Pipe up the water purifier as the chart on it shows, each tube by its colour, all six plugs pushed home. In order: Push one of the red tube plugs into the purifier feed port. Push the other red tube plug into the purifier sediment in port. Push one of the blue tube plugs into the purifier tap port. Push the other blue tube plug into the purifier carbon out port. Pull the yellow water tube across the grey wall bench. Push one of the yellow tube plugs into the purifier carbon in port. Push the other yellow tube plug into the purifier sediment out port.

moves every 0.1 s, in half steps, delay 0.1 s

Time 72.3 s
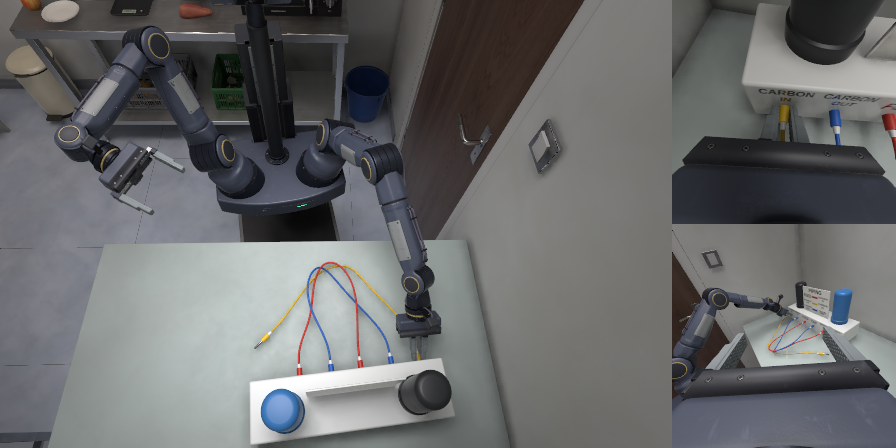C562 R408690372589518459457508410110e382672469 L563776293508566426401500489013e533700401

L505498488
L503498498
L501498509
L499498510
hold
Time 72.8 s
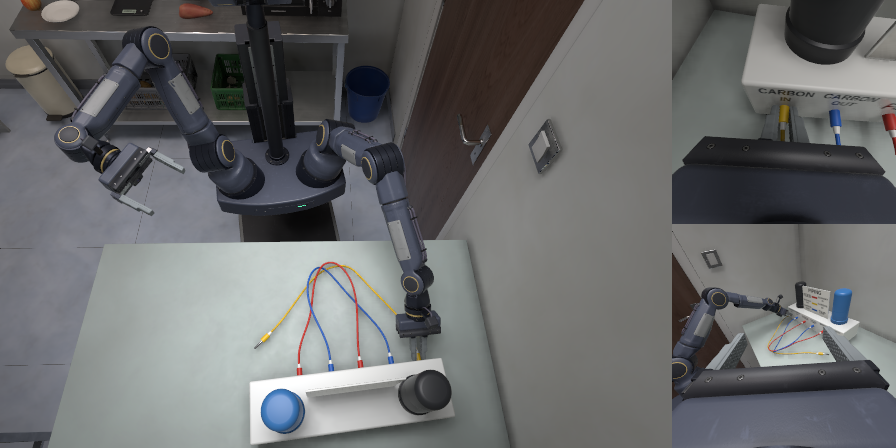C562 R408690371589518459457508410110e382672469 L563776293509565425401500489013e534699402

hold
hold
L500498507500500500518
hold
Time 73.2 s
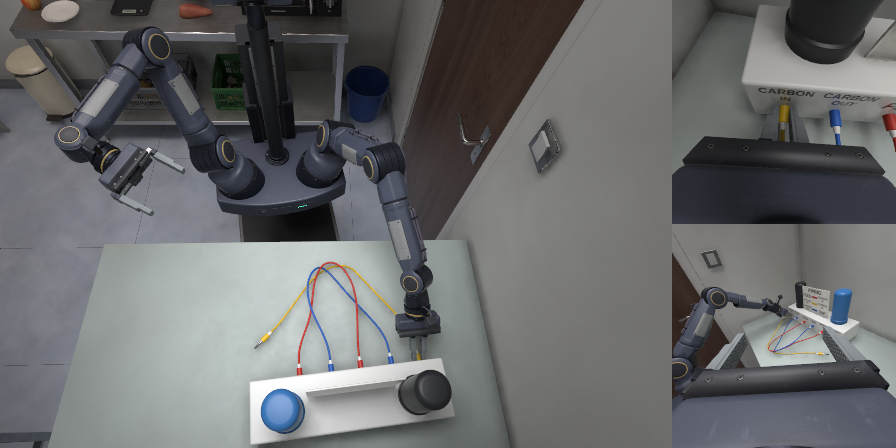C562 R408690371589518459457508410110e382672469 L563776293509565425401500488013e534699402

hold
hold
L500496507
hold
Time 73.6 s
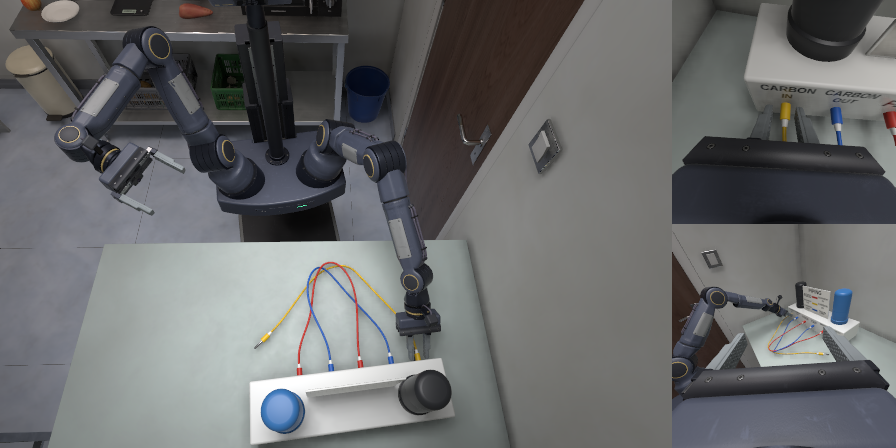C562 R408690372589518459457508410110e382672470 L563775295509565425401500488031e535698403

L498494504
L497472523
L490448541498502501500
L466438548495506503500
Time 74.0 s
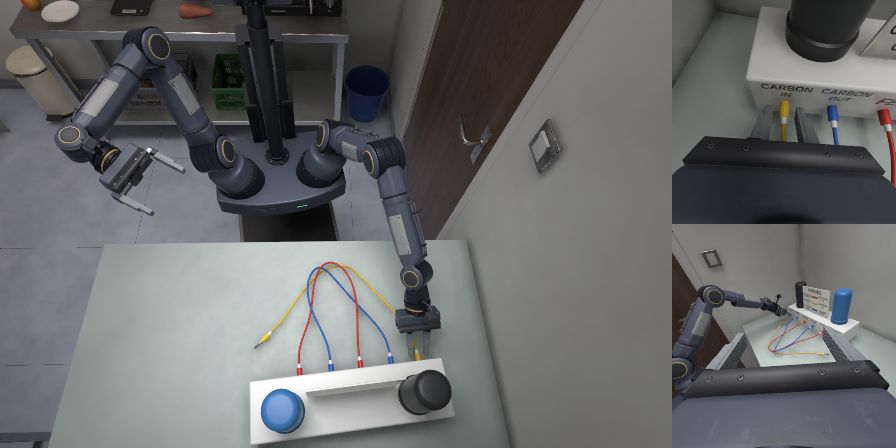C562 R408690371589518459457508410110e382672469 L563772297509565425401500488031e534696404

L436446545494514506500
L409464531493522504500
L396482517491526501500
L388492511490526499500
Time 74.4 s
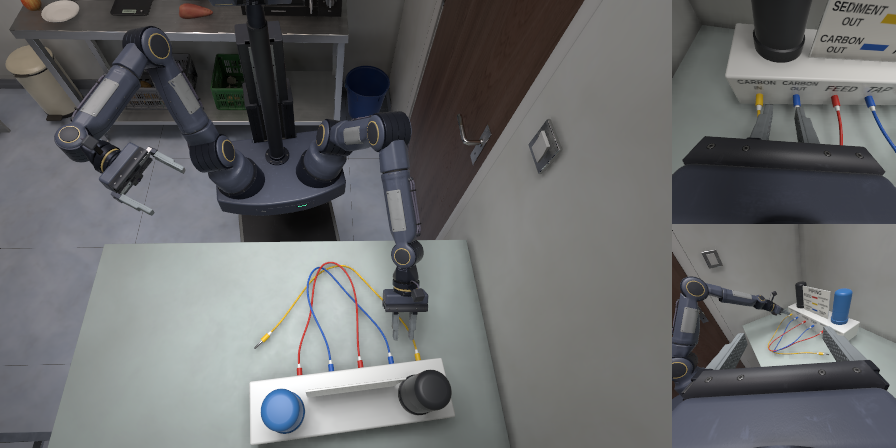C562 R408690372589518459457508410110e382672469 L545762305496561420400498503031e538686418

L390492510490526499500
L389492512491526496500
L387492514492526495500
L389492512492526495500
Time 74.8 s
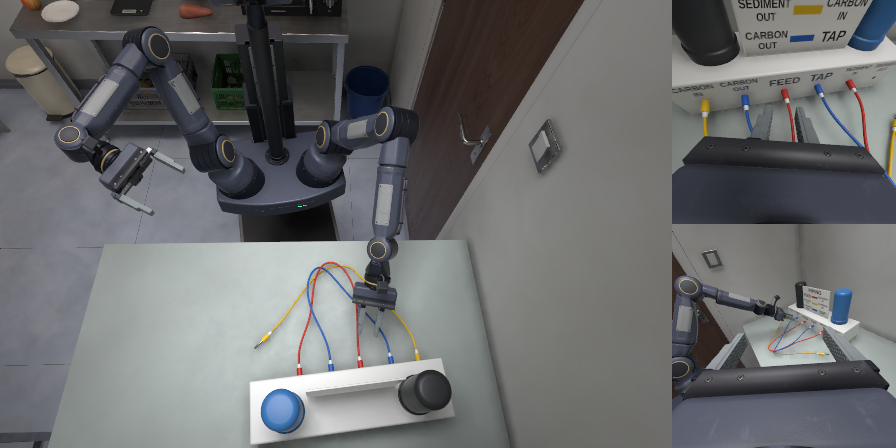C562 R408690371589518459457508410110e382672469 L521761308483556419402501521031e542686421

L386492512494528494500
L389494512494526494500
L389494512495526496500
L390494514495526496500
